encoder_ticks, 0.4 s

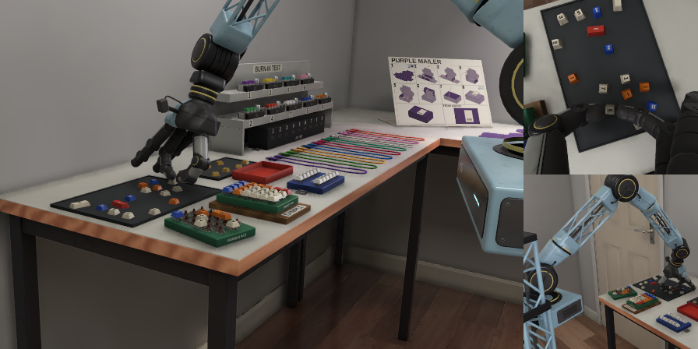R joints 34 44 8 98 26 39 -13, 730 -232 24, 20 32 -93, 81 -58 -2, 17, tips 0 -21 158, 30 122 159, 0 19 160, -30 124 157. Torso joints 454. Camera 286 900 340, 21 -95 -24, -97 -23 4
2430,2551,2143,3169,2349,2489,1901,17,0,-21,158,30,122,159,0,19,160,-30,124,157,454

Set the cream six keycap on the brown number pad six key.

2432,2555,2146,3171,2350,2478,1892,17,0,-22,159,30,125,156,0,19,160,-30,125,157,454
